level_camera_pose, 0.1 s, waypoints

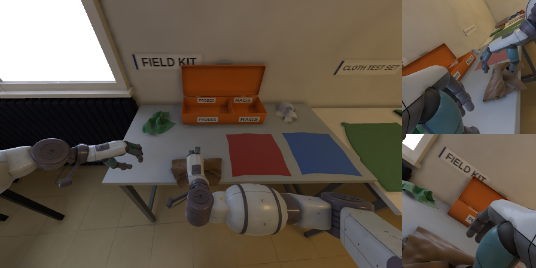R -30 580 375, -1 82 57, -1 -57 82, 71, tips 21 13 153, 30 104 155, 5 104 155. L -288 522 351, 29 94 19, -77 34 -53, 30, tips 22 -33 153, 30 -84 154, 6 -84 155. Base. Head 0 45. Camera 1446, 0 71 71, 100 0 0
R493645344499582557499443582071t500500500i500500500m500500500 L428630338529594519423534447030t500500500i500500500m500500500 B500500500 E500500

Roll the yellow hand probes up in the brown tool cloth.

R492644340500578563499437578078t500494500i500503500m500503500 L428630338529594519423535447030 E501497
